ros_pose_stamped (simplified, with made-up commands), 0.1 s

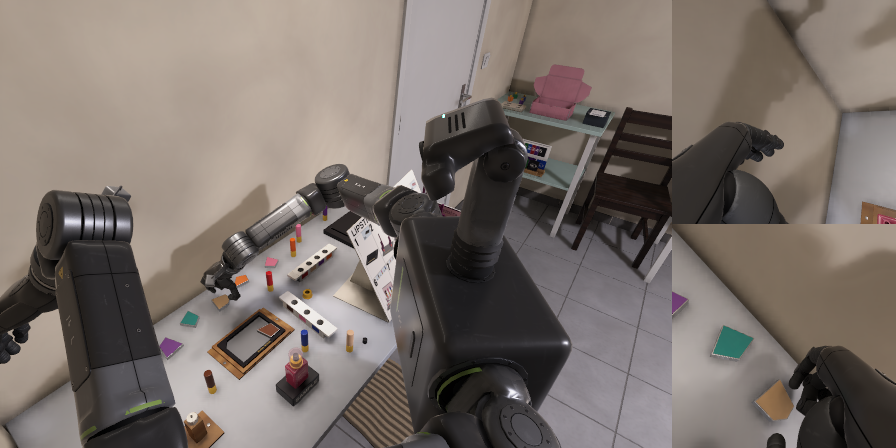R 494 -387 904, -9 0 -100, 87 -49 -8, 31, tips 16 15 107, 16 79 108, 6 44 74, -10 40 66, -21 39 60. L 559 70 1297, 0 0 -100, -100 0 0, 96, tips 15 12 123, 21 -106 124, 4 -106 125, -13 -107 122, -28 -104 102. Base. Camera 210 424 1732, -4 -81 -58, -100 4 1
right_pose: {position: {x: 0.4941, y: -0.3867, z: 0.9040}, orientation: {x: -0.862, y: -0.504, z: 0.037, w: 0.023}}
right_gripper: {position: 0.0312}
right_thumb: {thumb_x: 0.0158, thumb_y: 0.0153, thumb_z: 0.1073}
right_index: {index_x: 0.0156, index_y: 0.0792, index_z: 0.1085}
right_middle: {middle_x: 0.0063, middle_y: 0.0438, middle_z: 0.0744}
right_ring: {ring_x: -0.0100, ring_y: 0.0400, ring_z: 0.0661}
right_little: {little_x: -0.0213, little_y: 0.0394, little_z: 0.0595}
left_pose: {position: {x: 0.5586, y: 0.0704, z: 1.2973}, orientation: {x: -0.707, y: 0.707, z: 0.000, w: 0.003}}
left_gripper: {position: 0.0960}
left_thumb: {thumb_x: 0.0151, thumb_y: 0.0120, thumb_z: 0.1231}
left_index: {index_x: 0.0211, index_y: -0.1057, index_z: 0.1242}
left_middle: {middle_x: 0.0040, middle_y: -0.1062, middle_z: 0.1253}
left_ring: {ring_x: -0.0125, ring_y: -0.1069, ring_z: 0.1215}
left_little: {little_x: -0.0281, little_y: -0.1044, little_z: 0.1022}
base: {forward: 0.0000, left: 0.0000, turn_left: 0.000}

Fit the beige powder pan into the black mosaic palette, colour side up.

right_pose: {position: {x: 0.4983, y: -0.4069, z: 0.8984}, orientation: {x: -0.917, y: -0.399, z: 0.013, w: 0.006}}
right_index: {index_x: 0.0154, index_y: 0.0793, index_z: 0.1085}
right_middle: {middle_x: 0.0063, middle_y: 0.0438, middle_z: 0.0738}
right_ring: {ring_x: -0.0101, ring_y: 0.0406, ring_z: 0.0657}
right_little: {little_x: -0.0209, little_y: 0.0397, little_z: 0.0596}
left_pose: {position: {x: 0.5589, y: 0.0704, z: 1.2972}, orientation: {x: -0.707, y: 0.707, z: 0.000, w: 0.002}}
base: {forward: 0.0000, left: 0.0001, turn_left: 0.000}
